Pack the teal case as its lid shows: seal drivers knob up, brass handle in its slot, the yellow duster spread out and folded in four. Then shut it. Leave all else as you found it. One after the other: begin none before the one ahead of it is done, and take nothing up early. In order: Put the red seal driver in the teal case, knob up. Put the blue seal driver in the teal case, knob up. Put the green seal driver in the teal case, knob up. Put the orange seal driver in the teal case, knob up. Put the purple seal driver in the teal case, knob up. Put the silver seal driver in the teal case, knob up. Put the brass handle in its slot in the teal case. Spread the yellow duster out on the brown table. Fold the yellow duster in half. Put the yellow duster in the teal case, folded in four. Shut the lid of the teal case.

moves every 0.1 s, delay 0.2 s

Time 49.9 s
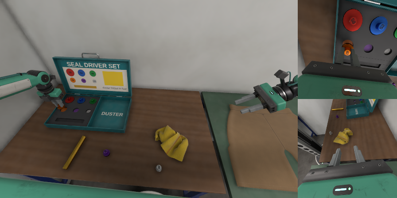C547 R597608343418557499499500600040e663565254 L365655384500600500600500492019e355565296 E505547

L500506498
L500512498
L500512499
L500509499
L500508499
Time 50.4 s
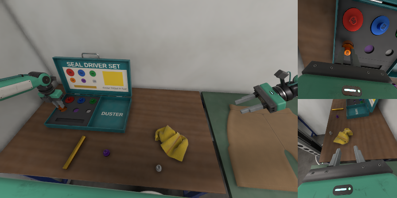C547 R597608343418557499499500600040e663565254 L365658384500600500600500492019e355567297 E505547

L500507499
L500505498
hold
hold
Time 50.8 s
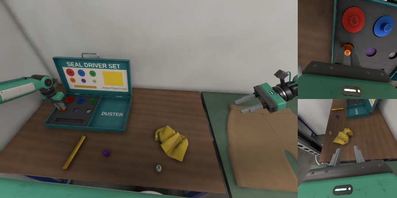C547 R597608343418557499499500600040e663565254 L365662384500600500600500492019e356568298 E505547

hold
L500498498500500500521
hold
hold
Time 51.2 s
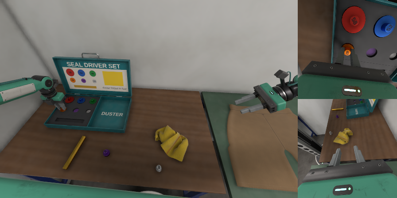C547 R597608343418557499499500600040e663565254 L365663384500600500600500492019e356569298 E505547

hold
L501494499500500500507
L503485498
L511482490
